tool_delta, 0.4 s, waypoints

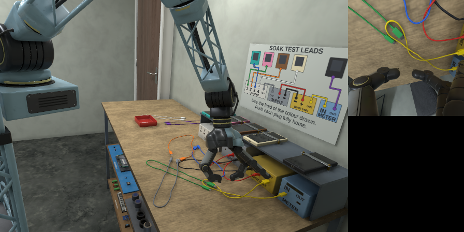R 198 414 608, 14 96 -26, 99 -11 13, 27, tips 0 -26 158, 30 125 157, 0 24 160, -30 124 157. Base. Camera 489, 2 32 95, 100 -7 0

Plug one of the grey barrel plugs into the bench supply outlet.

R505497499516492551501t500500500i500500500m500501500r500500500 B500500500
